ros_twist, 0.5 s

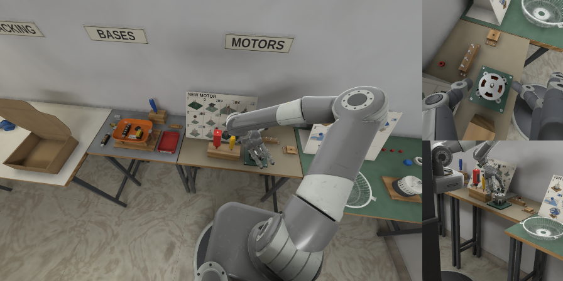R 545 39 133, 25 -53 -81, -91 -42 -1, 83, tips 0 -55 176, 30 119 162, 0 51 178, -30 118 163. Base. Camera 9 175 910, 54 14 -83, 26 -97 0

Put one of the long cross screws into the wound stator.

twist: {linear: {x: 0.001, y: -0.001, z: 0.012}, angular: {x: 0.00, y: 0.00, z: 0.00}}
gripper: {position: 0.083}
thumb: {thumb_x: 0.000, thumb_y: 0.000, thumb_z: 0.000}
index: {index_x: 0.000, index_y: 0.006, index_z: -0.005}
middle: {middle_x: 0.000, middle_y: 0.000, middle_z: 0.000}
ring: {ring_x: 0.000, ring_y: 0.007, ring_z: -0.005}
cmd_vel: {linear: {x: 0.000, y: 0.000}, angular: {z: 0.000}}
